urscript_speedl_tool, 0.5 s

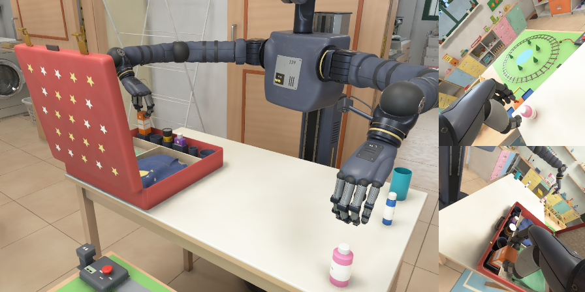R -284 397 1281, 0 100 0, 79 0 -61, 30, tips 15 23 124, 23 68 126, 6 69 125, -10 41 58, -22 42 52. L 245 370 577, 0 100 0, 75 0 66, 35, tips 15 -22 124, 21 -72 125, 4 -72 125, -13 -72 121, -28 -74 109. Base. Camera 533, 0 38 92, 100 0 0

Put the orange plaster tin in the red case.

speedl(in_tool([-0.001, 0.000, 0.026, 0.00, 0.00, 0.00]), a=5) # right
rq_move(214) # right
set_thumb([0.000, 0.000, 0.000]) # right
set_index([0.000, 0.000, 0.000]) # right
set_middle([0.000, 0.000, 0.000]) # right
set_ring([0.000, 0.000, 0.000]) # right
set_little([0.000, 0.000, 0.000]) # right
speedl(in_tool([0.000, 0.000, 0.000, 0.00, 0.00, 0.00]), a=5) # left
rq_move(162) # left
set_thumb([0.000, 0.000, 0.000]) # left
set_index([0.000, 0.000, 0.000]) # left
set_middle([0.000, 0.000, 0.000]) # left
set_ring([0.000, 0.000, 0.000]) # left
set_little([0.000, 0.000, 0.000]) # left
set_base([0.000, 0.000, 0.000])
